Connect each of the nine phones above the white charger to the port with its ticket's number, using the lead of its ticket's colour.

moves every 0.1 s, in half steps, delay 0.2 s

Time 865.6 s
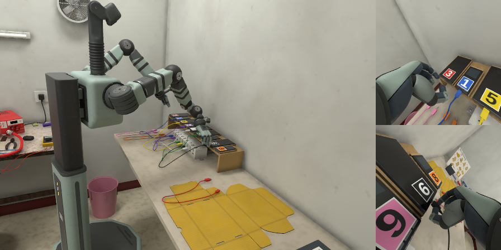C520 R537639548504599486546486412000t515530590i515548592m506538553r492536547e487546549 L481615649549587506511500401011t514477590i515444592m505464562r492466555e417523610

hold
R504498500502500501500t503522487i506477477
R506498501504500502500t504523486i507476476
R508498502504502502500
hold
R509498504502502501500
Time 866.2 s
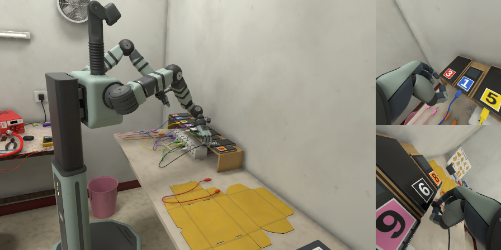C520 R538639548503599488546487412000t515530590i515548592m506538553r492536547e487546549 L481614649549587506511500401011t514477590i515444592m505464562r492466555e417522610

R509500504502502501500
R508498502503502499500
R508498502
hold
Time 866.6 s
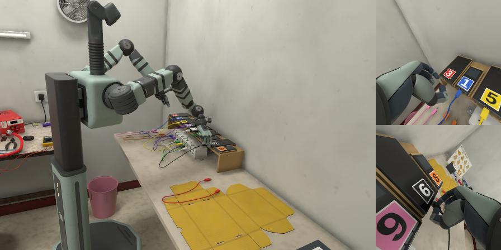C520 R538639548502599488545489411000t514530590i515548592m506538553r492536547e488546549 L481614648550587506511500401011t514477590i515444592m505464562r492466555e417523610

hold
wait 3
R507498504
hold
R509498504
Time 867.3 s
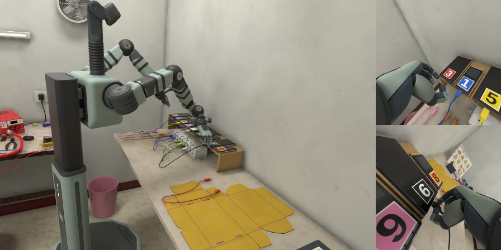C520 R538639548502599489544489411000t514530590i515548592m506538553r492536547e488546548 L481614649549587506511500401011t514477590i515444592m505464562r492466555e417523610

R511498505501504498500
R511498505
R513498506502504501500
R514498507502506501500
R514498507
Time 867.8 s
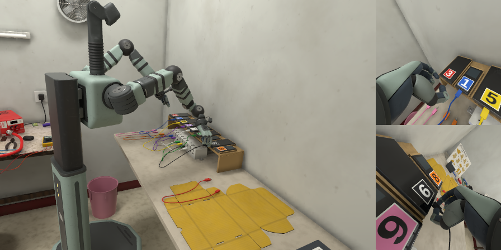C520 R538639548502599489542489410000t513530590i515548592m506538553r492536547e488547549 L481614648550587506511500401011t514477590i515444592m505464562r492466555e417523610

R512498508501502498500t506524482i506476479
hold
R513498506
hold
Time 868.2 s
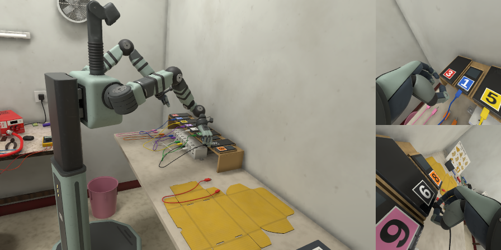C520 R539639549502599489539489409000t511530590i515548592m506538553r492536547e488549549 L481614648550587506511500401011t514477590i515444592m505464562r492466555e417523610

hold
R513498506500502500500
R514498507498506499500
R512500508499506497500
